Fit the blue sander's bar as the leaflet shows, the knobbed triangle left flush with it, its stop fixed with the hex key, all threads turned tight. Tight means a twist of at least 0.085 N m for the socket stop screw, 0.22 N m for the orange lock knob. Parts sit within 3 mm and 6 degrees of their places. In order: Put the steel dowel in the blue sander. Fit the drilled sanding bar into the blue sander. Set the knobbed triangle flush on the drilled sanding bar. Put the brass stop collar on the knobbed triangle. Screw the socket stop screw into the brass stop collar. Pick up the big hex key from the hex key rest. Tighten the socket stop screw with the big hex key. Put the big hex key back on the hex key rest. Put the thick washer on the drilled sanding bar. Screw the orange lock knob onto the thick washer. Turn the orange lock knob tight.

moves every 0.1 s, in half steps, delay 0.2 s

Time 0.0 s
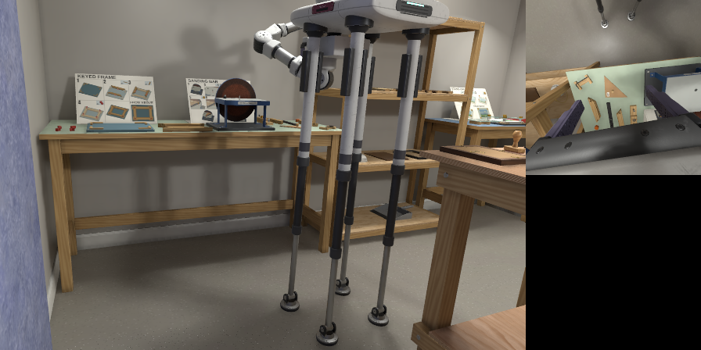C514 R570478800500600500412500452110e502457755

hold
R500506500
R500518500e500518500
R500536500e500536500
R500548500e498548500
R500550500e498548500
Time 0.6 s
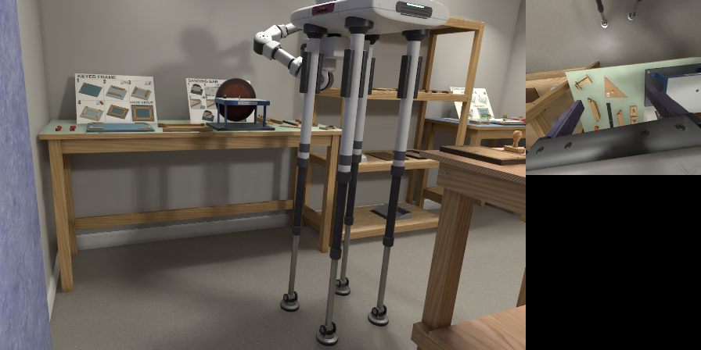C514 R570481800500600500412500452110e502459755

R500550500e498546500
R500544500e500542500
R500530500e502536500
R500512500e504520500
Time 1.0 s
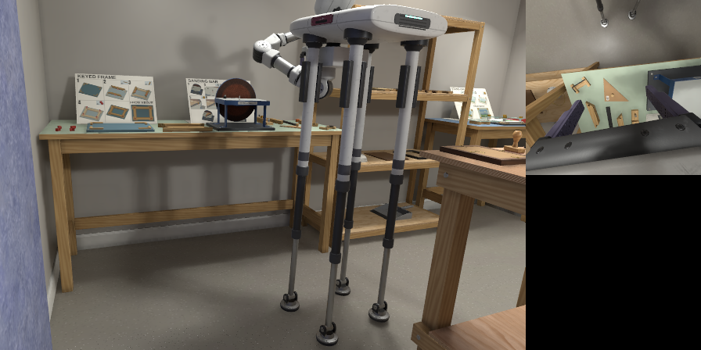C514 R570492800500600500412500452110e502469755

hold
hold
hold
hold
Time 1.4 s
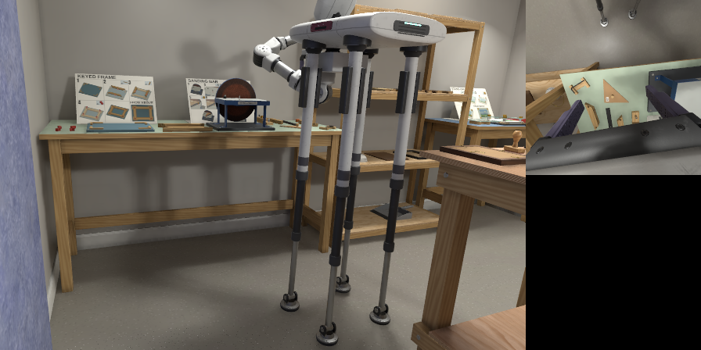C514 R570494800500600500412500452110e502474755

hold
B500497501
B501492502
B502486504
B503481506
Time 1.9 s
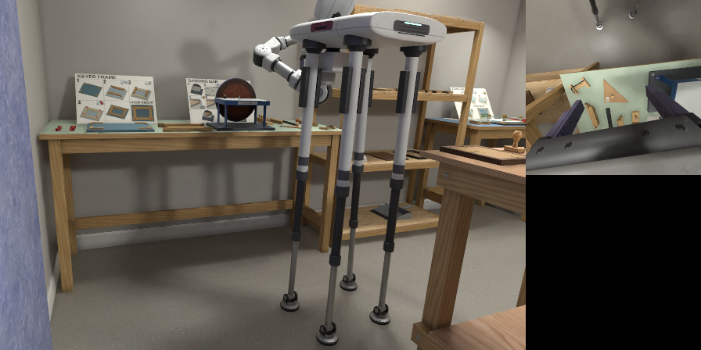C514 R571494800500600500413500451110e503473755

B504476507
B505472508
B506468509
B506464510
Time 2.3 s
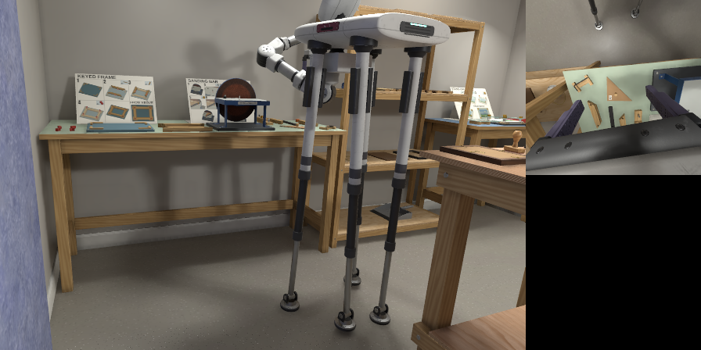C514 R575494805500600500413500450110e507473759

B506461511
B507460512
B507458513
B507457513
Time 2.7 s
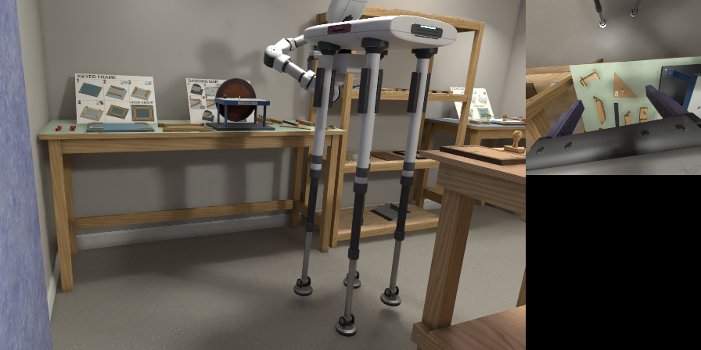C514 R583494814500600500415500447110e516474765

B507457513
B508457512
B507458512
B507460512
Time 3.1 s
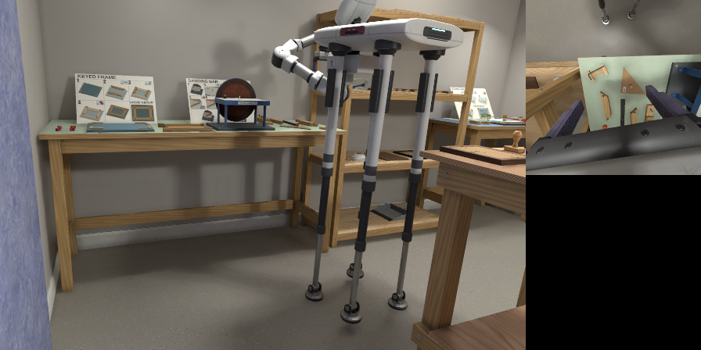C514 R592494824500600500417500444110e527473773

B506463511
B506467510
B505470509
B504474508
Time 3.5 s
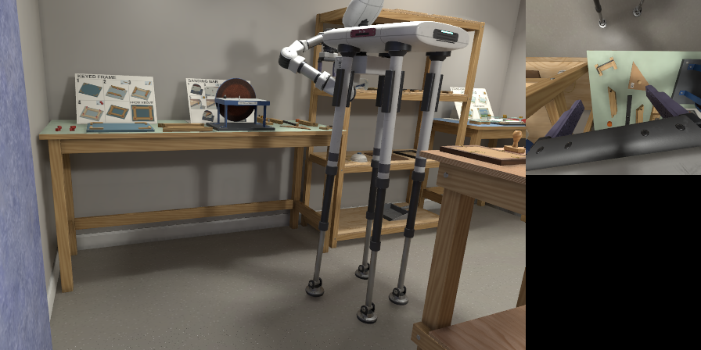C514 R599494834500600500419500442110e537473782

B503479506
B503484504
B502489503
B501494502
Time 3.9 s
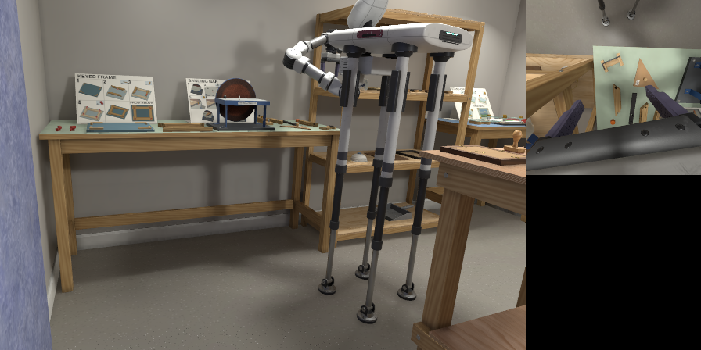C514 R605494841500600500420500440110e543473787

hold
hold
hold
hold
